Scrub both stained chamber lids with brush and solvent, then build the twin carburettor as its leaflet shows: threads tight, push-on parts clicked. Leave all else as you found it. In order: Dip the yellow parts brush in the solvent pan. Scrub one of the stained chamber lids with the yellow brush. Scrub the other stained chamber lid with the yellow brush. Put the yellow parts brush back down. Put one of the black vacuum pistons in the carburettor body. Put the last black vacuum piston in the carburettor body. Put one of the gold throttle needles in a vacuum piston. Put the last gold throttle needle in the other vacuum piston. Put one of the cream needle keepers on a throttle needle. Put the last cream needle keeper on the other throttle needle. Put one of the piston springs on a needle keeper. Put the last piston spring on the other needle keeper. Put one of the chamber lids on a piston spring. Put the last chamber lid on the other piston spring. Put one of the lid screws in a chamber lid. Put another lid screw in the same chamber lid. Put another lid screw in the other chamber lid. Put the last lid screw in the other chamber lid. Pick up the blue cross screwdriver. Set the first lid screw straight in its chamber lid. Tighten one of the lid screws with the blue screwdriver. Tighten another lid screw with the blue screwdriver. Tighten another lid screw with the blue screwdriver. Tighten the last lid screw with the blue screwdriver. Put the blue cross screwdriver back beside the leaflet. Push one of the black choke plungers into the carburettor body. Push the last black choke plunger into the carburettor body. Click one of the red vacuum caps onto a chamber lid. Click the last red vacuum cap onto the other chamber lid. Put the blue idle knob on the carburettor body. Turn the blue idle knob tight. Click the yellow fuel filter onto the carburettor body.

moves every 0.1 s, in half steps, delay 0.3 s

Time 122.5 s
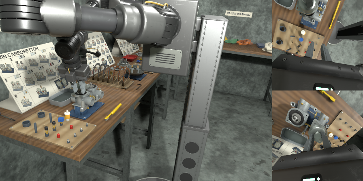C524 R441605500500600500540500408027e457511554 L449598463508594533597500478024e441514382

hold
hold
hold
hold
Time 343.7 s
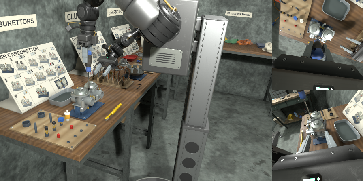C524 R458607543467542416407500537048e521551644 L449578505495600502536500593032e449466456

L500508500501500498500
L501500498500488500500
L501490498500472500500
L499490496501438498500
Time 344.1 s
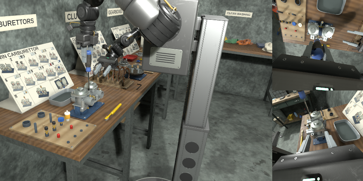C524 R458607543467542416407500537048e521551644 L449578505496600502542500591032e449466456

L500494494500410500500
L502498494500396500500e498506501
L502498494500394500500
L501500496500394500500
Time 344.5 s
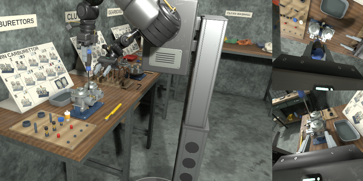C524 R458607543467542416407500537048e521551644 L449576504496600501510500599032e448467455

L503500497500394500500
L506500495500392500500e492510500
L506500495500392500500
L505500497500392500500
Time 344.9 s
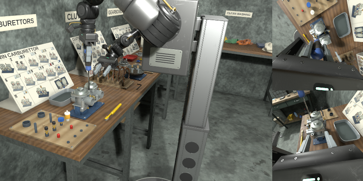C524 R458607543467542416407500537048e521551644 L449576503497600497438500578032e447469455

L505500497500394500500e490512493
L504500499500394500500
L506500502500392500500
L508500502500392500500
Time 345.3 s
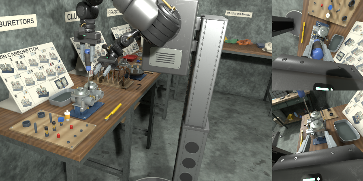C524 R458607543467542416407500537048e521551644 L450576503500600496401500511032e445472453

L506500502500394500500e490512491
L503500503500394500500
L503500503500400500500
L503502503500436500500
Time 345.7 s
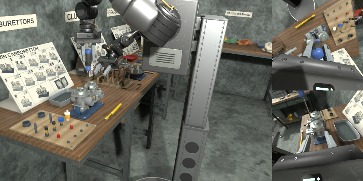C524 R457607543467542416407500537048e521551644 L452576503503600497422500437032e442475451

L502508501
L500510500
L500510500500500500500
hold
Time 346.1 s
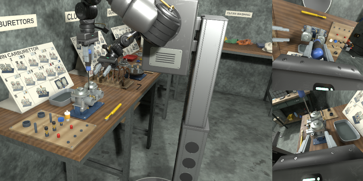C524 R457607543467542416407500537048e521551644 L452577504504600499468500405032e440478450

hold
hold
L499506498501550498500e506494508
L497508495500600500500
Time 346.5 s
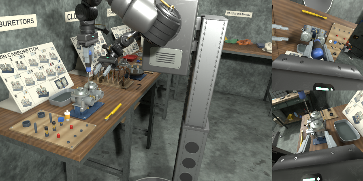C524 R458607543467542416407500537048e521551644 L452578504504600499469500405032e440478450

L497508495500620500500
L495508496500624500500e513488514
L492510498500630500500e514484515
L492510500501630498500e513486514
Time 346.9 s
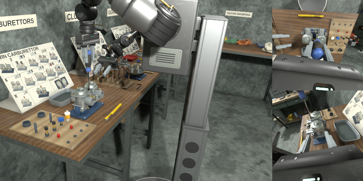C524 R458607543467542416407500537048e521551644 L452578503503600497432500427032e442476452

L494510500500630500500e511488514
L495510503500628500500e511490512
L495510503500632500500e510490509
L494510505501624498500e508492507
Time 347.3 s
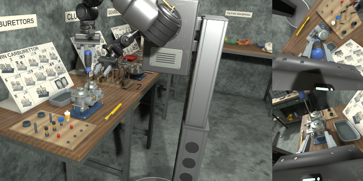C524 R458607543467542416407500537048e521551644 L450578503500600496400500506032e445472455

L497510503501584498500
L499510502500540500500
hold
hold
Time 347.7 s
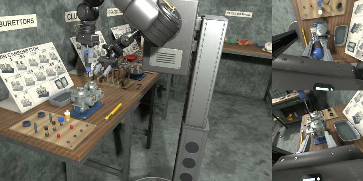C524 R458607543467542416407500537048e521551644 L449578503497600497436500577032e447469456

L501500498500496500500
L501488498500476500500
L501478496501440498500
L503470497500406500500
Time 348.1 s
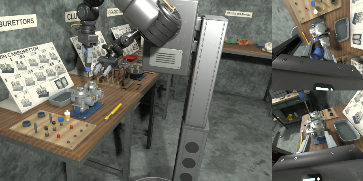C524 R458607543467542416407500537048e521551644 L449578503496600497441500581032e447469456

L506472495500390500500e500492485
L504474495500386500500e500494485
L499480496500388500500e493502481
L491486495500386500500e489508480
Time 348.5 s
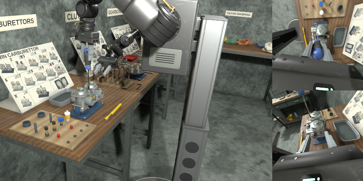C524 R457607543467542416407500537048e521551644 L450573503498600496409500542032e447468453

L485494494500386500500e485514479
L483498493500386500500e483518478
L481500492500388500500e481520478
L478500491500388500500e482520476
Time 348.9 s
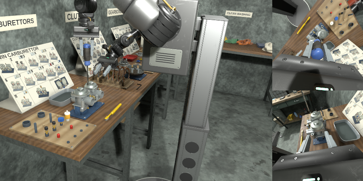C524 R458607543467542416407500537048e521551644 L449569502502600496408500461032e445469448

L473500492500388500500e482520476
L471500492500388500500e484520477
L471500493500388500500e486520477
L471500493500386500500e488520478
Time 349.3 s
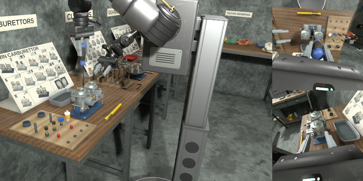C524 R458607543467542416407500537048e521551644 L444569500504600499466500406032e441474443

L473500494500388500500e487518480
L474500495500388500500e489518482
L476502495500386500500e487520486
L479504494500386500500e489520488
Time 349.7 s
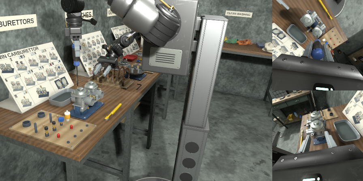C524 R457607543467542416407500537048e521551644 L438569499504600502546500411032e438478438

L483508495500386500500e490520493
L488514499500388500500e490522497
L492516500500386500500e489524501
L494516498500388500500e490524505
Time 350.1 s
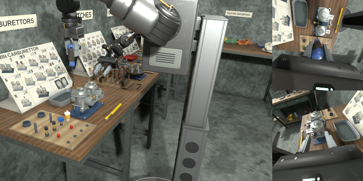C524 R457607543467542416407500537048e521551644 L433570498501600504596500473032e436482436

L495514496500388500500e491520504
L497514497501394498500e500502508
L499512498500432500500e504492507
L501512498e502498507
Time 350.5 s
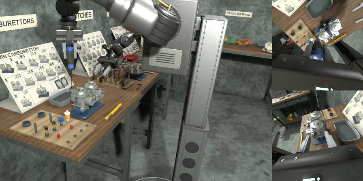C524 R458607543467542416407500537048e521551644 L431574497497600504585500553032e434487436

L501510498500496500500
L500508500
L500508500
hold
